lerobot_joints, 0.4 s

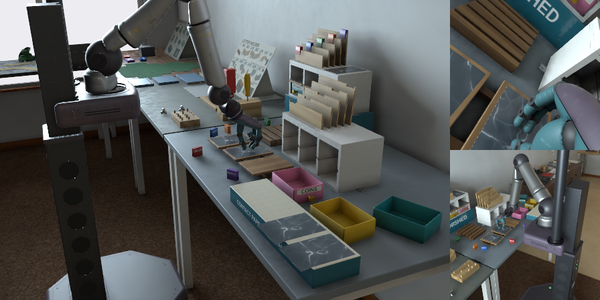R joints 24 53 4 113 -32 -23 9, 513 -106 44, -1 1 -100, 100 5 -1, 14, tips 15 32 124, 24 61 126, 7 61 125, -10 40 66, -22 39 60. Torso joints 716. Base. Camera -107 -1519 630, 33 87 -36, 93 -36 -3
{"j1.pos": 24.0, "j2.pos": 52.7, "j3.pos": 3.9, "j4.pos": 113.3, "j5.pos": -32.4, "j6.pos": -22.9, "j7.pos": 8.6, "grip.pos": 14, "thumb_x.pos": 15.1, "thumb_y.pos": 32.3, "thumb_z.pos": 124.3, "index_x.pos": 23.9, "index_y.pos": 60.9, "index_z.pos": 125.7, "middle_x.pos": 6.7, "middle_y.pos": 60.8, "middle_z.pos": 125.0, "ring_x.pos": -9.7, "ring_y.pos": 40.0, "ring_z.pos": 66.1, "little_x.pos": -21.6, "little_y.pos": 38.7, "little_z.pos": 59.6, "t1.pos": 716.3, "forward.pos": 0.0, "left.pos": 0.0, "turn_left.pos": 0.0}

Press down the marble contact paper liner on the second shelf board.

{"j1.pos": 23.3, "j2.pos": 54.5, "j3.pos": 3.2, "j4.pos": 112.4, "j5.pos": -31.4, "j6.pos": -24.0, "j7.pos": 8.1, "grip.pos": 13, "thumb_x.pos": 15.1, "thumb_y.pos": 32.4, "thumb_z.pos": 124.3, "index_x.pos": 23.9, "index_y.pos": 60.9, "index_z.pos": 125.7, "middle_x.pos": 6.8, "middle_y.pos": 60.4, "middle_z.pos": 125.0, "ring_x.pos": -9.7, "ring_y.pos": 39.9, "ring_z.pos": 66.4, "little_x.pos": -20.6, "little_y.pos": 38.6, "little_z.pos": 59.6, "t1.pos": 716.1, "forward.pos": 0.0, "left.pos": 0.0, "turn_left.pos": 0.0}
